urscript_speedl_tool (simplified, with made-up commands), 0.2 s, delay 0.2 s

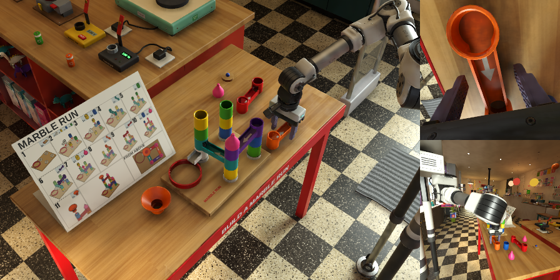R 245 1117 1043, 0 100 1, -77 -1 64, 62. Base. Camera 1145, 0 74 67, 100 0 0

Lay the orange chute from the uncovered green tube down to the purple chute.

speedl(in_tool([0.000, 0.001, 0.000, 0.06, 0.00, 0.00]), a=5)
rq_move(204)
set_base([0.000, 0.000, 0.00])
